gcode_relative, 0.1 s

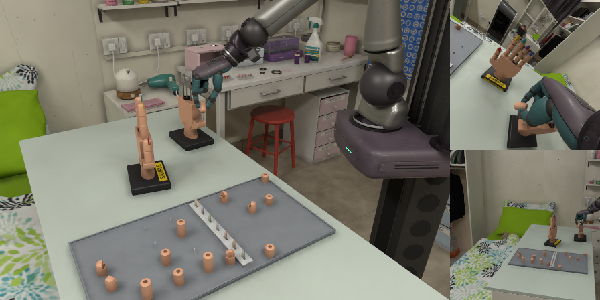R 535 -50 169, 18 0 -98, 96 23 18, 5, tips 15 33 124, 16 59 126, 7 45 63, -10 42 56, -22 42 51. Base. Camera 503 921 528, -3 -89 -46, -100 3 0

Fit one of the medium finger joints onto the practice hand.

G91 G1 X2.4 Y-7.0 Z3.0 A-5.6 B-1.3 C2.5 S0.0
